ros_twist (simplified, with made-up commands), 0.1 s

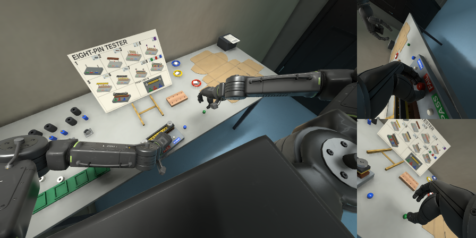R 413 -296 938, 0 1 -100, 98 20 0, 33, tips 12 16 104, 20 62 105, 6 62 105, -8 34 55, -18 33 50. L 335 -49 844, 27 12 -95, -42 91 0, 21, tips 13 -22 105, 20 -56 105, 5 -56 105, -9 -33 56, -18 -33 50. Base. Camera 115 -29 1434, 47 -21 -86, -40 -92 0

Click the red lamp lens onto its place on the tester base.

right_twist: {linear: {x: 0.000, y: 0.000, z: 0.000}, angular: {x: 0.00, y: 0.00, z: 0.00}}
right_gripper: {position: 0.033}
right_thumb: {thumb_x: 0.000, thumb_y: 0.000, thumb_z: 0.000}
right_index: {index_x: 0.000, index_y: 0.000, index_z: 0.000}
right_middle: {middle_x: 0.000, middle_y: 0.000, middle_z: 0.000}
right_ring: {ring_x: 0.000, ring_y: 0.000, ring_z: 0.000}
right_little: {little_x: 0.000, little_y: 0.000, little_z: 0.000}
left_twist: {linear: {x: 0.000, y: 0.000, z: 0.000}, angular: {x: 0.00, y: 0.00, z: 0.00}}
left_gripper: {position: 0.014}
left_thumb: {thumb_x: 0.000, thumb_y: -0.020, thumb_z: 0.000}
left_index: {index_x: -0.007, index_y: 0.052, index_z: -0.004}
left_middle: {middle_x: 0.000, middle_y: 0.020, middle_z: 0.000}
left_ring: {ring_x: 0.000, ring_y: 0.000, ring_z: 0.000}
left_little: {little_x: 0.000, little_y: 0.000, little_z: 0.000}
cmd_vel: {linear: {x: 0.000, y: 0.000}, angular: {z: 0.00}}
